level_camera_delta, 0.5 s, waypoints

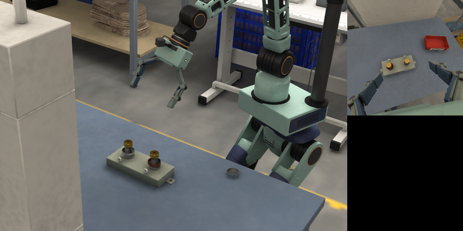R -43 833 1550, -44 83 -33, -80 -19 57, 138. Base. Camera 1068, 2 50 86, 100 -3 0

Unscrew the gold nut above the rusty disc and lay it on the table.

R501499501500500500500 B576476500
